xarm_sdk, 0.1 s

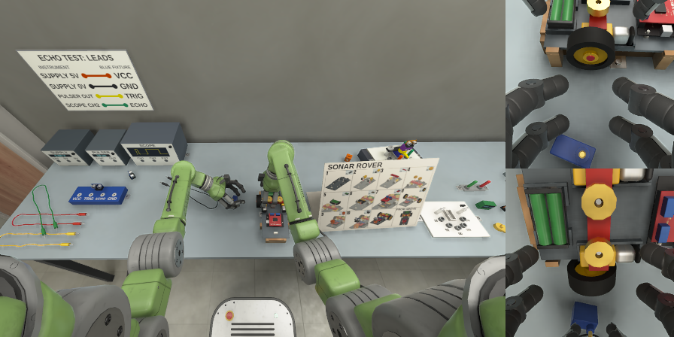R 526 -57 895, 0 12 -99, -100 1 0, 79, tips 19 -47 146, 18 48 147, -18 48 146, -18 -49 147. L 524 55 875, 0 -74 -67, -100 -1 0, 33, tips 18 25 146, 18 -25 147, -18 -25 147, -18 25 146. Base. Head 0 52. Camera 109 1 1601, 62 0 -79, 0 -100 0
right.set_servo_cartesian([525.9, -57.4, 895.5, -179.9, 7.1, -90.4])
right.set_gripper_position(532)
right.move_thumb(18.6, -47.3, 146.4)
right.move_index(18.4, 47.6, 146.5)
right.move_middle(-18.4, 47.7, 146.5)
right.move_ring(-18.4, -49.0, 146.9)
left.set_servo_cartesian([524.4, 55.0, 875.3, 179.7, -48.0, -89.5])
left.set_gripper_position(225)
left.move_thumb(18.0, 24.9, 146.4)
left.move_index(18.4, -24.6, 146.7)
left.move_middle(-18.4, -24.9, 146.8)
left.move_ring(-18.4, 24.8, 146.4)
base.move(0.0, 0.0, 0.0)
head.move(0.0, 51.7)

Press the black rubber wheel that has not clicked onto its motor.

right.set_servo_cartesian([527.8, -113.9, 887.6, -180.0, 3.7, -90.1])
right.set_gripper_position(488)
right.move_thumb(18.6, -43.9, 146.4)
right.move_index(18.4, 44.2, 146.6)
right.move_middle(-18.4, 43.6, 146.5)
right.move_ring(-18.4, -45.1, 147.0)
left.set_servo_cartesian([524.5, 54.6, 875.2, 179.8, -48.0, -89.5])
left.set_gripper_position(228)
left.move_thumb(17.3, 24.1, 145.7)
left.move_index(18.4, -25.0, 146.5)
left.move_middle(-18.4, -25.4, 146.4)
left.move_ring(-18.4, 24.9, 146.4)
